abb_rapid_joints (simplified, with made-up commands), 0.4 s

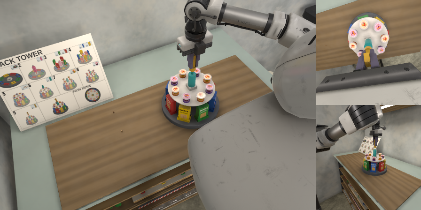R joints 71 110 -73 113 -65 97 47, 647 -68 252, 0 0 -100, 0 -100 0, 12. Torso joints 604. Base. Camera 82 297 862, 58 -22 -78, -42 -91 -6
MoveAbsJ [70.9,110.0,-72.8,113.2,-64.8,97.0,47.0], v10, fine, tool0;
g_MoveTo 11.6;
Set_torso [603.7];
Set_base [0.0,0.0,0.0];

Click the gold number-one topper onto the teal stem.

MoveAbsJ [71.1,109.8,-73.2,113.8,-65.1,96.6,47.3], v10, fine, tool0;
g_MoveTo 5.9;
